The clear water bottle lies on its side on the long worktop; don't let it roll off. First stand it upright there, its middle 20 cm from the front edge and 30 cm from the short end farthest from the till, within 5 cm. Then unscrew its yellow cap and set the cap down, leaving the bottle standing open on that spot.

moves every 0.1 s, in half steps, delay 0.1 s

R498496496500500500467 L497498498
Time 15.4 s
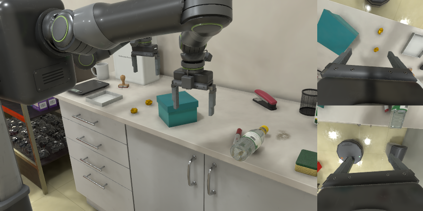C523 R522595462500600500585500447110e521510395 L481595573500600500415500553110e420564540

R510500499
R527506505497502501500
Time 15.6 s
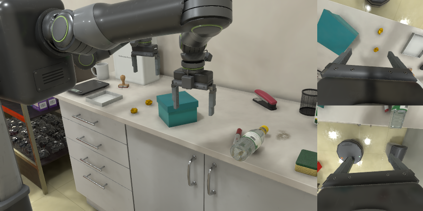C523 R522595462500600500585500447110e521510395 L481595573500600500415500553110e420564540

R538512506496504502500 L497498498
R557518513494506503500
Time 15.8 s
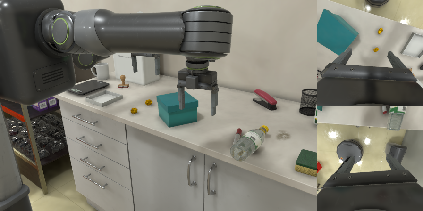C523 R525596463499600499584500446097e521523392 L481595573500600500415500553110e420564540

R577524522492508505500
R586528527492508505500
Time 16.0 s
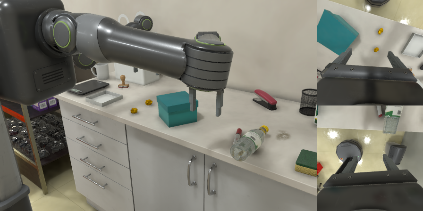C523 R532598464498600497583500444077e521539394 L481594573500600500415500553110e420564540

R589530527491506504500
R589532527491508504500
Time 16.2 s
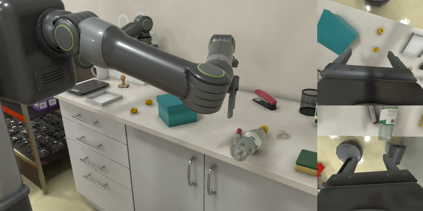C523 R542601467494600495581501442077e521554401 L481595573500600500415500553110e420564540

R589534527491508504500
R585542525491508504500
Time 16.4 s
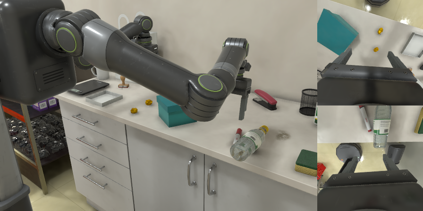C523 R554606471491599491579501439077e522563412 L481595573500600500415500553110e420564540

R579550523490508506500
R562548518491506504500
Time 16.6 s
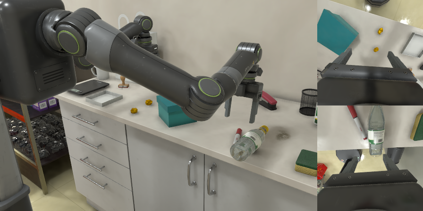C523 R564611474488598487577502437077e522568423 L481595573500600500415500553110e420564540

R542536511493504500500
R526522504497504498500
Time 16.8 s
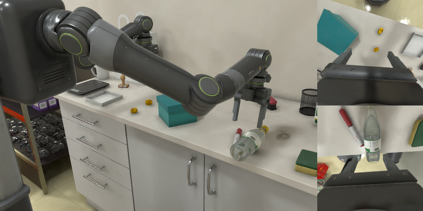C523 R570617476485598484576502435077e523571434 L481595573500600500415500553110e420564540

R512510500
R504500498499500497500
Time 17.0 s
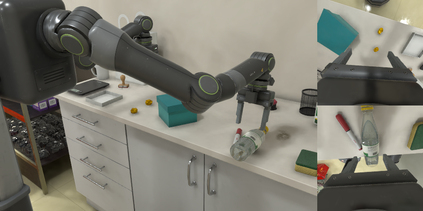C523 R572619477484597484575501434077e523571439 L481595573500600500415500553110e420564540

R499498497
hold
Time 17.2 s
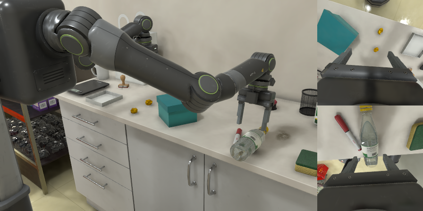C523 R573619477485597483575501434077e523571440 L481595573500600500415500553110e420564540

hold
hold
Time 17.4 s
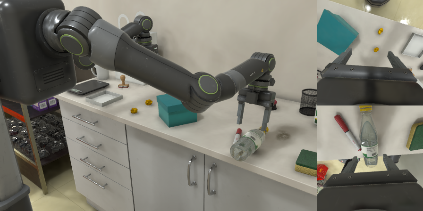C523 R573619477485597483575500434077e523571440 L481595573500600500415500553110e420564540

hold
R495496497
R493494496
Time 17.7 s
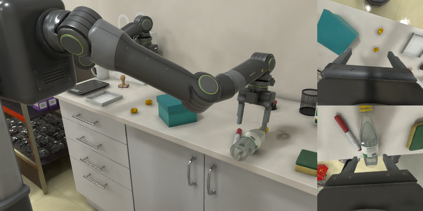C523 R573619477485597483575500434077e523571440 L481595573500600500415500553110e420564540

hold
hold
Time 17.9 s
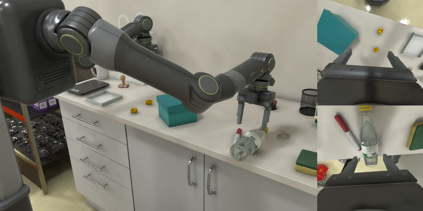C523 R572619476485597483575500434077e523571439 L481595573500600500415500553110e420564540

hold
R495516497496500502500
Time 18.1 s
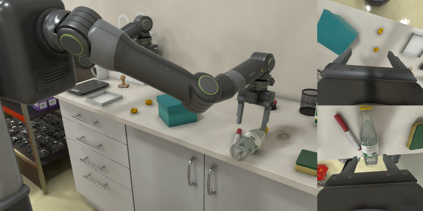C523 R572619476485597483575500434077e523571439 L481595573500600500415500553110e420564540

R493538496492500505500
R491546495491500507500
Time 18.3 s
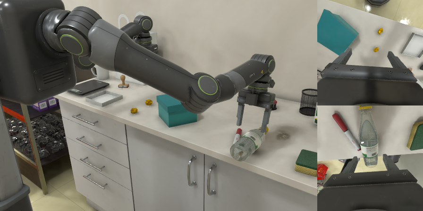C523 R572620476484597482575500434077e523571440 L481595573500600500415500553110e420564540

R491542492491500507500
R489536491494500506500
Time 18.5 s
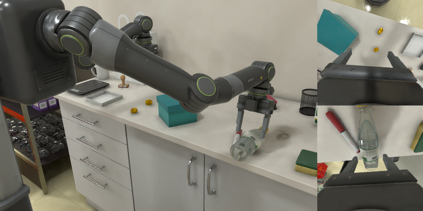C523 R572627476481596478575500434077e522573443 L481595573500600500415500553110e420564540

R487532487494502506500
R487530487494500503500
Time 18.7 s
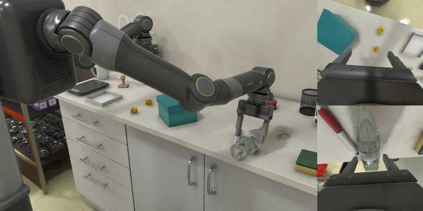C523 R571631475478595476575500434077e521573446 L481595573500600500415500553110e420564540

R487524490496500502500
R490514494497500501500
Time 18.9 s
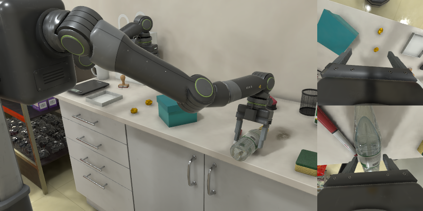C523 R570634474477594474575500434077e521574447 L481595573500600500415500553110e420564540

R495502497
R497496498500500500500
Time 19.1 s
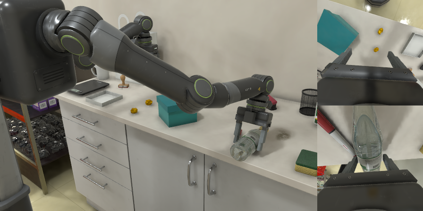C523 R569636473477593473575500434077e520575448 L481595573500600500415500553110e420564540

R497496498500500500497
hold
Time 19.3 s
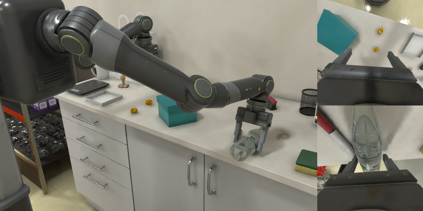C523 R569636473476593473575500434077e520575448 L481595573500600500415500553110e420564540

R496496500
R496496500500500500497
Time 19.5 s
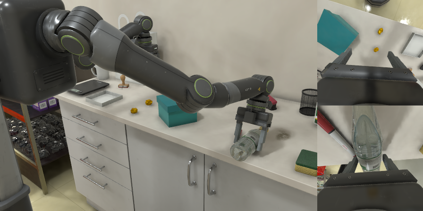C523 R569636473477593473575500434074e520575448 L481595573500600500415500553110e420564540

R496496500500500500497
R497496498500500500497
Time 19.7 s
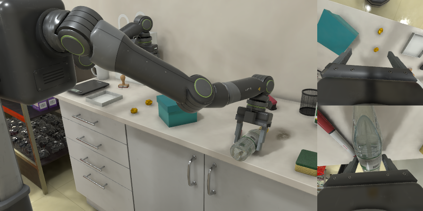C523 R569636473476593473575500434072e520575448 L481595573500600500415500553110e420564540

R495496497500500500497
R495496497500500500497
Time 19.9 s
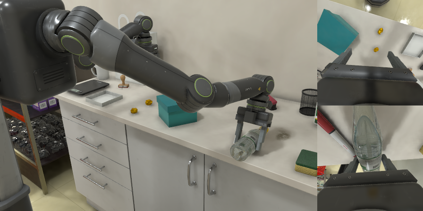C523 R569636473476593473575500434068e520575449 L481595573500600500415500553110e420564540

R497496498501500498497
R496496500501500498497
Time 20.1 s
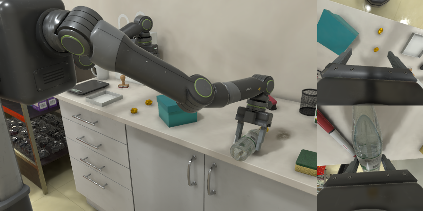C523 R569636473476593473575500434066e520575448 L481595573500600500415500553110e420564540

R494498499500502500497
R494498499500502500497
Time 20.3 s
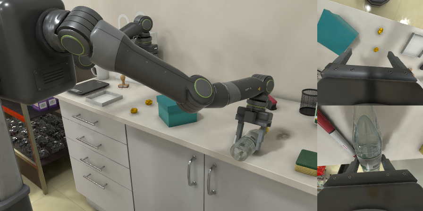C523 R569636473477593473575500434063e520575448 L481595573500600500415500553110e420564540

R496498500500500500500
R497498498500500500497
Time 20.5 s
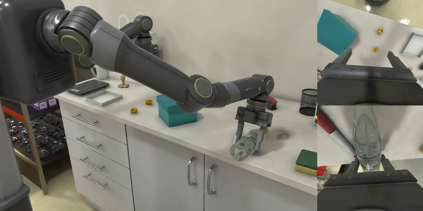C523 R569636473476593473575500434062e520575448 L481595573500600500415500553110e420564540

R497498498500500500497
R497498498500500500497
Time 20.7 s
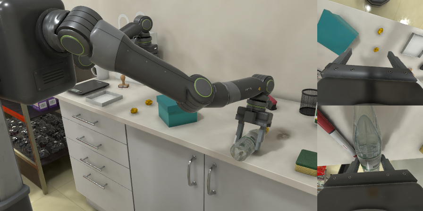C523 R569636473476593473575500434061e520575449 L481595573500600500415500553110e420564540

R497498498500500500497
R496498500500500500497
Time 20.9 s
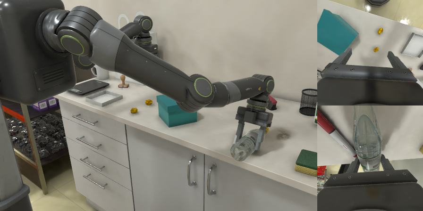C523 R569636473476593473575500434060e520575449 L481595573500600500415500553110e420564540

R496498500500500500497
R496498500501500498497
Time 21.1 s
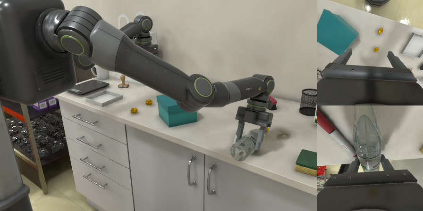C523 R569636473476593473575500434060e520575449 L481595573500600500415500553110e420564540

R496498500501500498497
R497498498500500500497
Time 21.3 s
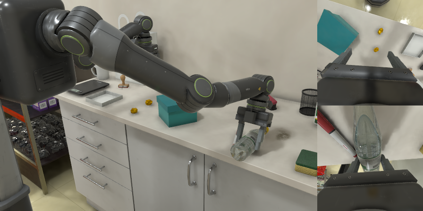C523 R569636473476593473575500434060e520575448 L481595573500600500415500553110e420564540

R497498498500500500497
R497492498501500498497
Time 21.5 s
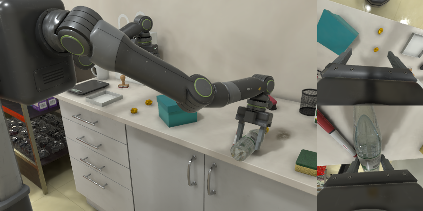C523 R569636473476593473575500434060e520575448 L481595573500600500415500553110e420564540

R498468499502504492497
R499438502506506485497
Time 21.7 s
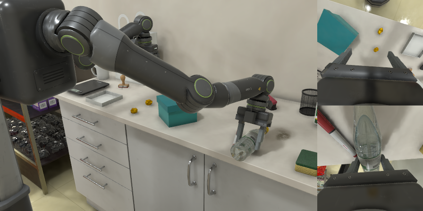C523 R569636473477594474575500433060e520575448 L481595573500600500415500553110e420564540

R502424504510508478497
R505424508514512473497
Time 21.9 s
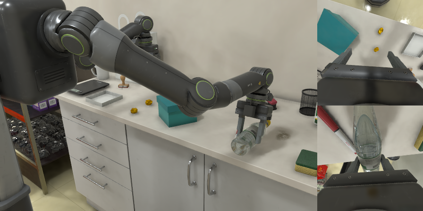C523 R570629474483596477573497432060e521575442 L481595573500600500415500553110e420564540

R510440515515514471497
R514464520516512470497
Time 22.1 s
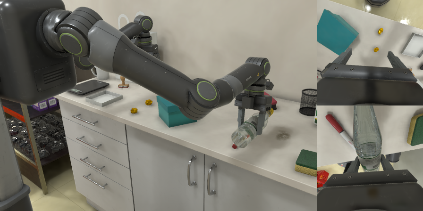C523 R571621475493598483569493428060e521574435 L481594573500600500415500553110e420564540

R518482525516512470497
R518488525516514470497
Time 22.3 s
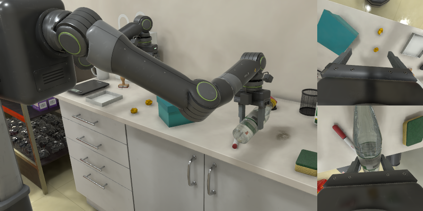C523 R573618477503599489564489424060e521573431 L481595573500600500415500553110e420564540

R518488525516514470500
R517486522514512469500
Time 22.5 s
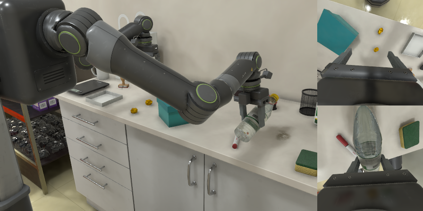C523 R576618480514599494558487420060e520573428 L481595573500600500415500553110e420564540

R517486522514512469500
R516488524516514470500
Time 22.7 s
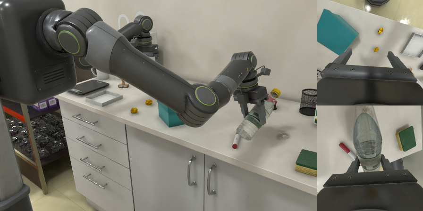C523 R578617483526597498553484417060e519574427 L481595573500600500415500553110e420564540

R516488524516514470500
R517486522516512470500
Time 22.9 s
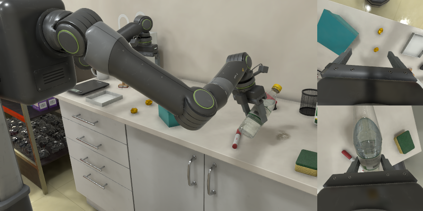C523 R581616485537593502546484413060e518576425 L481595573500600500415500553110e420564540

R517486522516512470500
R517484522515514467500
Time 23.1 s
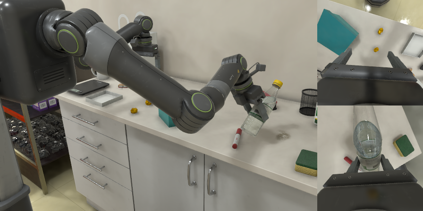C523 R583615488547588505540484410060e516578425 L481595573500600500415500553110e420564540

R517484522514514469500
R516484521516512470500
